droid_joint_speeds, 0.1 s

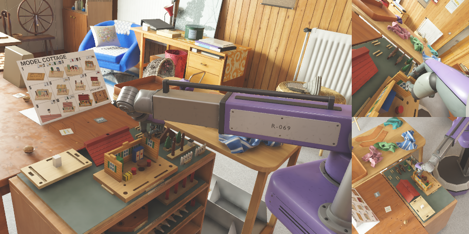R joints -41 82 183 -39 -95 108, 609 330 123, 3 -6 -100, 41 -91 7, 3, tips 17 50 118, 25 68 124, 7 68 124, -9 31 78, -18 33 70. Torso joints 653. Base. Camera -299 714 692, 80 -42 -43, -42 -90 10

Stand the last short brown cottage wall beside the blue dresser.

[-0.01, -0.01, 0.011, 0.03, 0.01, -0.10, 1.00, 0.000, 0.000, 0.000, 0.000, 0.000, 0.000, 0.000, 0.000, 0.000, 0.000, 0.000, 0.000, 0.000, 0.000, 0.000, 0.000, 0.000, 0.000, 0.00]
